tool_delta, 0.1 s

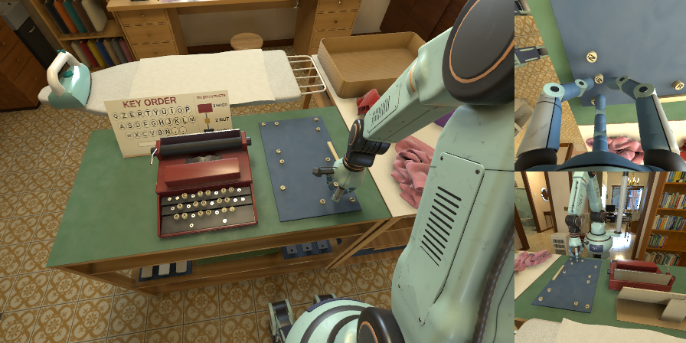R 252 641 354, 0 100 -1, 45 1 89, 24, tips 0 -20 146, 17 10 146, -17 10 147. Base. Head -8 56. Camera 1515, 0 83 56, 100 0 0

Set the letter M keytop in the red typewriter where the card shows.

R500500505499499501499t500501500i500500500m500500500 B500500500 E500499
